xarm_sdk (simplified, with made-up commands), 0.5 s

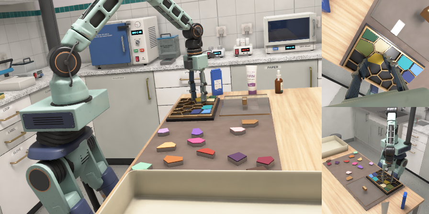R 428 375 65, 0 1 -100, 77 -64 0, 54. Base. Camera 683 -1064 447, -28 92 -27, 96 25 -12
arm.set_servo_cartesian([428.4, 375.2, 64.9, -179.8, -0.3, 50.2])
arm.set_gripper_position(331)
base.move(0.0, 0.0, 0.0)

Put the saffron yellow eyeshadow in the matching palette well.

arm.set_servo_cartesian([428.9, 375.8, 57.8, -180.3, -0.4, 50.2])
arm.set_gripper_position(423)
